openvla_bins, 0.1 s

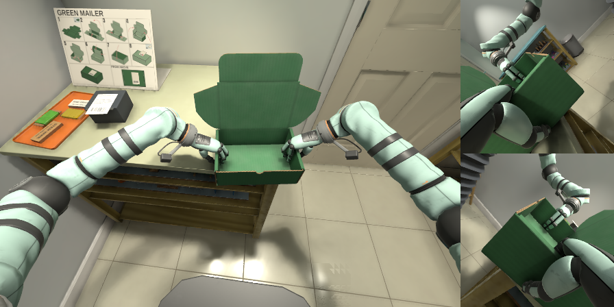R 188 16 595, -15 59 79, -99 -13 -10, 6, tips 12 26 105, 18 44 106, 3 45 105. L -39 25 595, 22 60 77, -97 11 19, 5, tips 13 -30 103, 18 -48 105, 4 -48 104. Base. Head 7 43. Camera 1328, -2 -61 -79

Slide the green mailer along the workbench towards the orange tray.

130 134 123 128 132 132 0 128 130 128 128 127 128 128 127 128 129 129 127 128 130 131 0 128 128 128 128 128 128 128 128 128 128 128 128 128 128
